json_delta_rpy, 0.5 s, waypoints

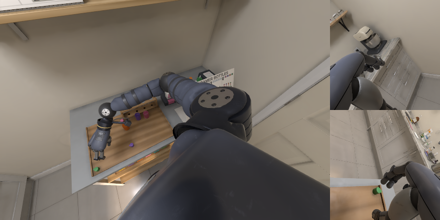R 430 -3 125, 11 24 -97, -44 88 17, 51, tips 15 13 124, 24 79 125, 7 80 125, -10 40 66, -21 40 59. L 429 419 391, 32 12 -94, -88 -32 -34, 96, tips 15 12 123, 21 -106 124, 4 -106 125, -13 -107 122, -28 -104 102. Base. Head -54 55. Camera 93 -58 708, 34 -46 -82, -81 -59 0

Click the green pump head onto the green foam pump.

{"right": {"position": {"x": 13.6, "y": 96.7, "z": -45.7}, "rotation": {"roll": 2.9, "pitch": -0.5, "yaw": 9.6}, "thumb": {"thumb_x": 0.0, "thumb_y": -0.1, "thumb_z": 0.0}, "index": {"index_x": 0.0, "index_y": 0.2, "index_z": 0.0}, "middle": {"middle_x": 0.0, "middle_y": 0.1, "middle_z": 0.0}, "ring": {"ring_x": 0.0, "ring_y": -0.1, "ring_z": 0.0}, "little": {"little_x": 0.3, "little_y": 0.0, "little_z": 0.0}}, "left": {"position": {"x": 0.0, "y": 0.1, "z": -0.1}, "rotation": {"roll": -0.1, "pitch": 0.0, "yaw": 0.0}}, "head": {"pan": 0.1, "tilt": 0.0}}
